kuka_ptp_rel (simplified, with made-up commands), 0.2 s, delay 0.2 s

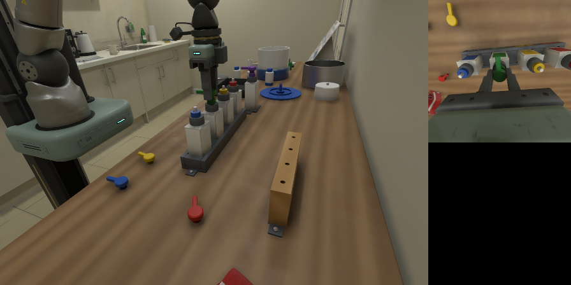R joints -15 21 -2 109 1 50 13, 498 103 158, 0 0 -100, 2 100 0, 28. Torso joints 491. Base. Camera 730 -422 330, -35 80 -49, 93 37 -7

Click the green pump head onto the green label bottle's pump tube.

PTP_REL {A1 0.08, A2 -0.15, A3 -0.02, A4 0.09, A5 0.00, A6 0.07, A7 -0.10}
GRIP(0.3)
